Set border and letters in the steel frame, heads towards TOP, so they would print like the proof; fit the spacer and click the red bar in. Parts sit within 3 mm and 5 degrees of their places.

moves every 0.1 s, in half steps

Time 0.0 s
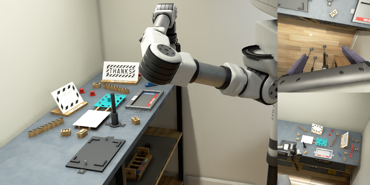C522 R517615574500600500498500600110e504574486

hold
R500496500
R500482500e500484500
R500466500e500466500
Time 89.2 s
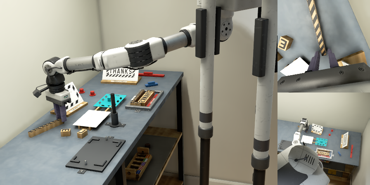C522 R406666608500600500428500570026e491593579

hold
hold
hold
hold
hold
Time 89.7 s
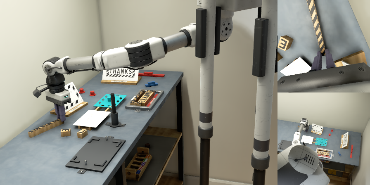C522 R406666608500600500428500570013e491593579

R512486507
R529470516500498500500
R560450536500494500500
R588442554500490500500e536472440
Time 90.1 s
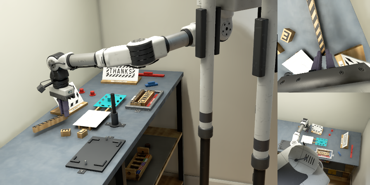C522 R412661611500600500427500568013e494589574

R610454566500488500500e538480443
R617478568502486498500
R619494569502486498500
R619500571500486498500
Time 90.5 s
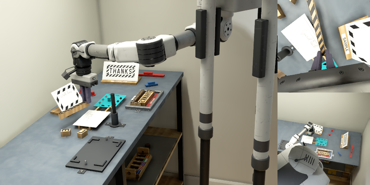C522 R435654625499600500421499561013e502586563

R619502573500486498500
R619502573500486498500e511508489
R619500571500488498500
R619500571500488498500
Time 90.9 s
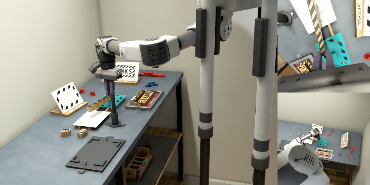C522 R460654639499600500416500554013e504587560

R619502573500486498500
R619502573502486500500
R619500573502488500500e474512532
R619500571500488498500e465518544
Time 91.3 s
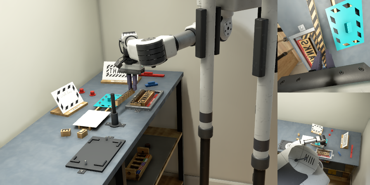C522 R482655652499600500411499546013e501588564

R617500570500486498500e458522559
R612500566500488500500e455520569
R589502552500490500500
R562506536
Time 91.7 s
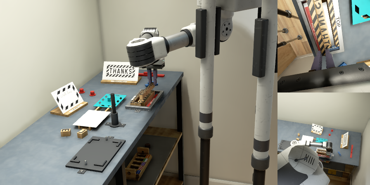C522 R506654665499600500408499539013e492591577

R531514518500496498500
R512518507
R500514500
hold
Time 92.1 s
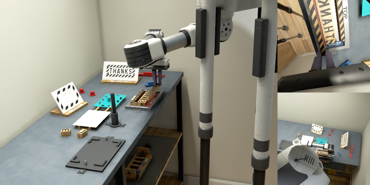C522 R512657669500600500407500536013e490594581

hold
hold
R500502500
R500506502
R500510502
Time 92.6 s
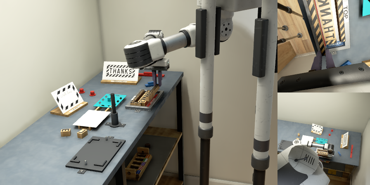C522 R511658669500600500407500536013e490594581

R498512502
R500512500
R500510500
R500510500
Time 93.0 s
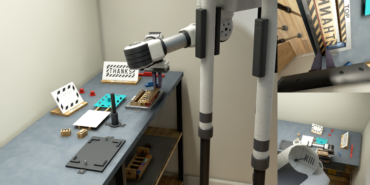C522 R511661669500600500407500536013e490595581

R500512500
R500512500
R500512500
R498510502
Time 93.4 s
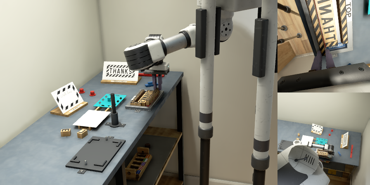C522 R511663669500600500407500536013e490596581

R494508502
R490506503
R488502503
R490500505500502500500
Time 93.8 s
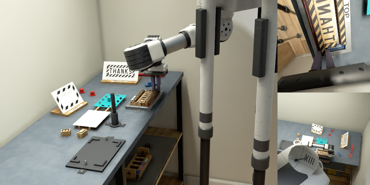C522 R510664670500600500407500536013e490596581

R490500505
R490500503
R492500503
hold
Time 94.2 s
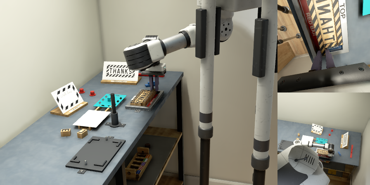C522 R507664671500600500407500536013e490596582

R502500500500498500500
R502502498
R502504498500500500510
R502504500500500500505
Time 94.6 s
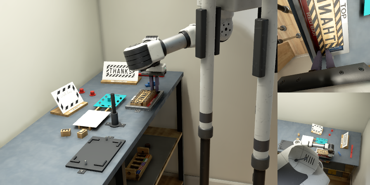C522 R508665670500600500407500536015e490596582

hold
R500500500
hold
hold
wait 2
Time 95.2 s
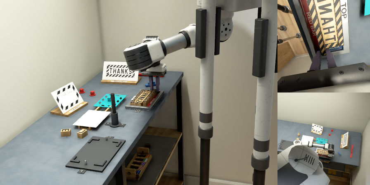C522 R508665670500600500407500536018e490596582

R500488500
R500476504500498500504
R499468518500490500500e491496515
R497468538500480500527e481500537
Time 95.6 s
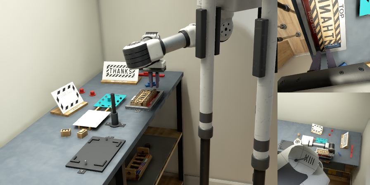C522 R508660673500600500405500531018e489595583

R493478572500462500500e471512574
R489492599500444502530e465518604
R488504611500438500500e470524614
R489508605500442500500e480524609
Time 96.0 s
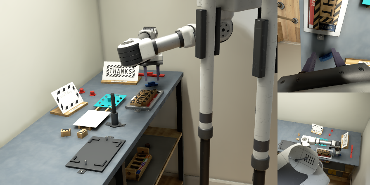C522 R506658690500600500400500499048e483598602

R493514576500458500500
R497518544500474502500
R499514516
hold
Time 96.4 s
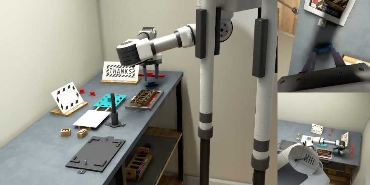C522 R505661701500600499403500477048e482601614

R498500500
hold
hold
R500506500
R500514500500498500500
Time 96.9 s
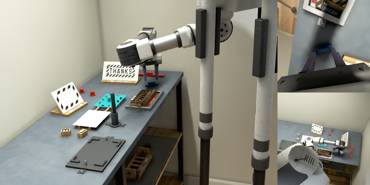C522 R505662701500600500403500478048e482602613

R500522500
R500522500
R500518500
R500510500
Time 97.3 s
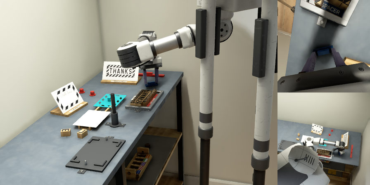C522 R505666701500600500403500477048e482603613

R500504500
hold
R500500500502500500475
hold
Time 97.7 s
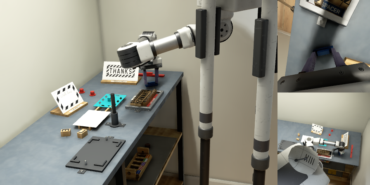C522 R505666701500600500403500477048e482604613

R500500500500500500500
hold
hold
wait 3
R501488490500506500500
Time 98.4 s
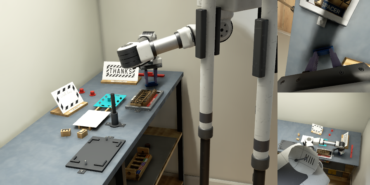C522 R505666701500600500403500477035e482604613

R500472478500516500500
R498452450500538500500
R497442426500556500500
R496458412500564498500e516466409
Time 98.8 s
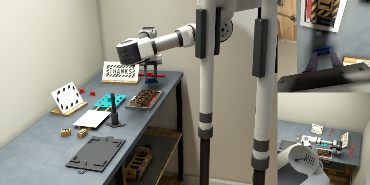C522 R505658692499600501400499501035e483597603

R498486416498562498500e522482411
R498508438498546500500
R499518464498528500500
R499514486
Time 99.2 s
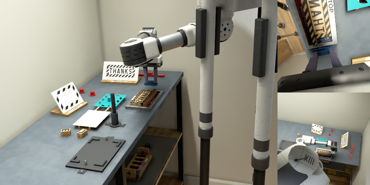C522 R504657678500600500406500534035e486595589

R498506496500504500500
hold
hold
hold
R500504500
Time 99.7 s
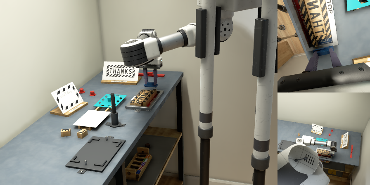C522 R504658678500600500407500536035e487595589

R500508500500498500500
R500510500
R500512498
R500512498
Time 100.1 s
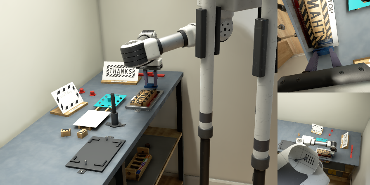C522 R504660678500600500406500535035e487596589

R498510498
R498506496
R497502492
R497500488
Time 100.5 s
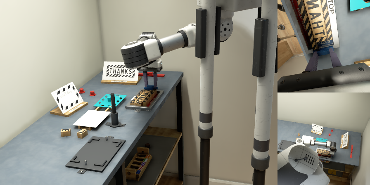C522 R504662677500600500406500535035e487596588

R495500488
R497500488
R497500490
R497500490
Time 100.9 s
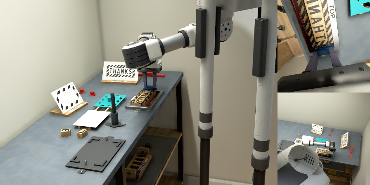C522 R503662674500600500406500535035e488595585

R495500490
R495500490
R497502492
R498506496
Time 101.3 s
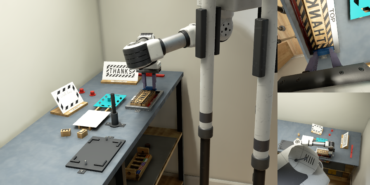C522 R502662672500600500406500535035e489595583

R498510500
R498512502
R498512502
R498512502
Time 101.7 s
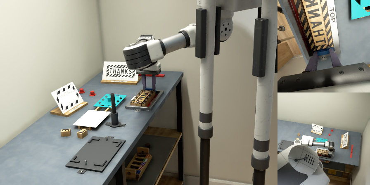C522 R501664672500600500406500535035e489596583

R498510500500500500510
R498506500500500500508
hold
hold
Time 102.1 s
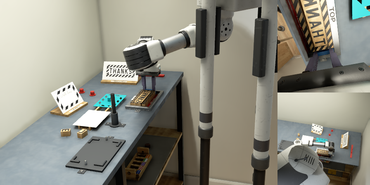C522 R501665673500600500406500535035e490597583

hold
hold
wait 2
R500490500
R502476502500500500504
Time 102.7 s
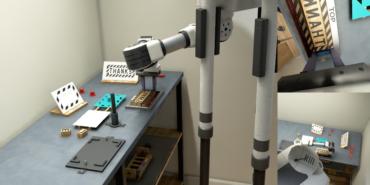C522 R501665673500600500406500535043e489596583

R505452516e491488517
R511436537500500500519
R523442570
R531460598
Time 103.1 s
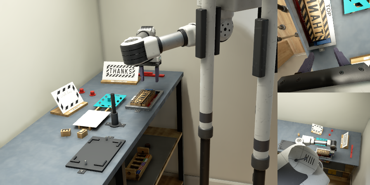C522 R504654680500600500406500535062e486593591

R530480616
R526492620
R513498621
R503502623
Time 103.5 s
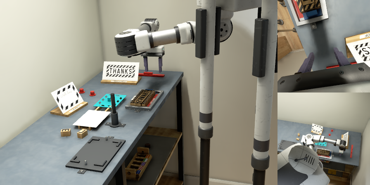C522 R509651704500600499406500535062e480592619

R491504624
R481510623e512510609
R472530616
R469550604
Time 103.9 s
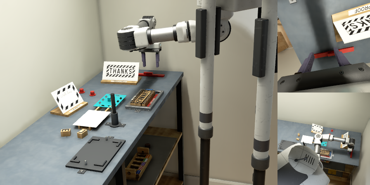C522 R506653729500600499406501535062e482593642

R473548572
R483536541
R491518515
R496506504
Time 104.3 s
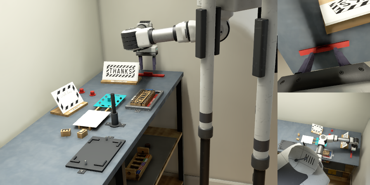C522 R503661740500600499406500535062e485596652

hold
hold
R500508500
R502516500
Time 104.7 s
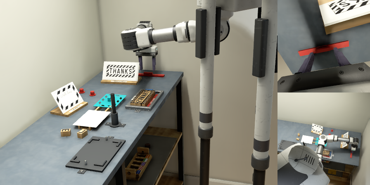C522 R503661740500600500406500535062e485596651

R504522500500502500500
R504522498
R502518498
R500510500
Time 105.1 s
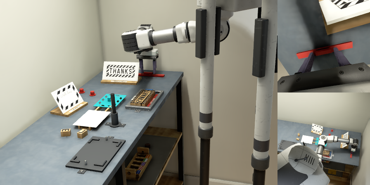C522 R503666740500600500407500536062e486598651

hold
hold
R500500500500500500475
hold
hold
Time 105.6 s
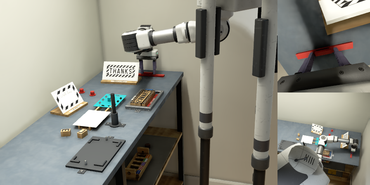C522 R503666740500600500407500536055e486599651

hold
hold
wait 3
R500490500
R502476496500502500500
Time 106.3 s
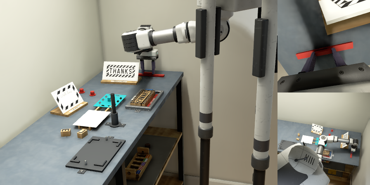C522 R503666740500600500407500536049e486598651

R509456483500508500500
R519444463500518500500
R535456432500534500500
R549476405498546500500e481492426
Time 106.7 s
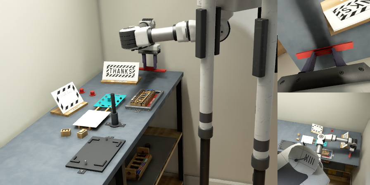C522 R506657735500600501410499544049e483593645

R554492388498554500500
R550498383498558498500
R541502381498560498500
R531502380498560498500
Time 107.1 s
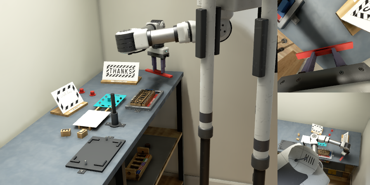C522 R517655709499600501438499579049e480592626

R519502379498560498500
R506500380498560498500e511486378
R493500379500558500500e523484367
R481500378500558500500e536476356
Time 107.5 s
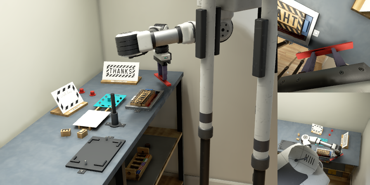C522 R519655687500600500471499596049e482589601

R469500377498560500500e551468351
R460502379498558498500
R456504383498556500500
R457508395500550500500
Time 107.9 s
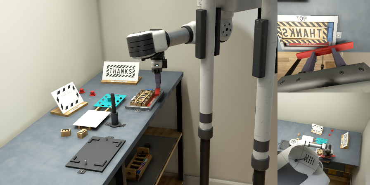C522 R511656659500600501517499598049e496582571

R467512425500536500500
R481516459498522500500
R491512483
R496506496
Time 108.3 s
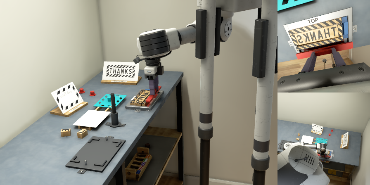C522 R506658648500600500535500594049e504579560

hold
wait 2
R500502502
R500506502500502500500
R500510502
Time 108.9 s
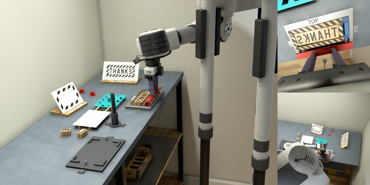C522 R506659649500600500536500593049e504579560

R500512500
R500512500
R498512500
R494508502
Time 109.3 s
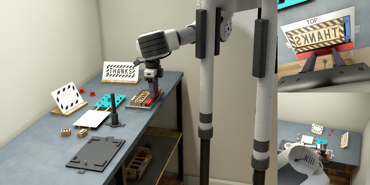C522 R506662649500600500536500593049e504581561

R490504503
R490504503
R494508502
R500510500e500512496
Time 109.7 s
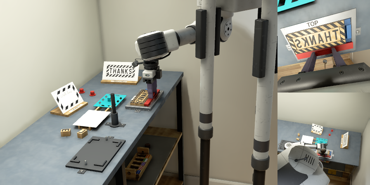C522 R504662649500600500536500593049e503581561

R500512500
R500510500
hold
hold
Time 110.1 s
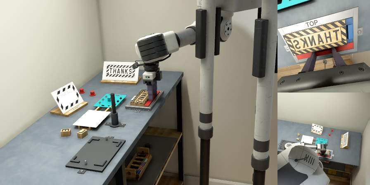C522 R504665649500600500536500593049e503583561

R500506500
R500510500
R500514500
R500518500
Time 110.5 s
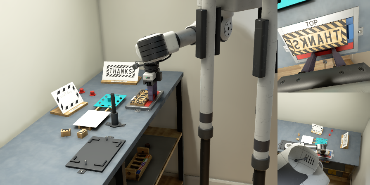C522 R504665649500600500536500593049e503584561

R498518500
R498520502
R498520500
hold
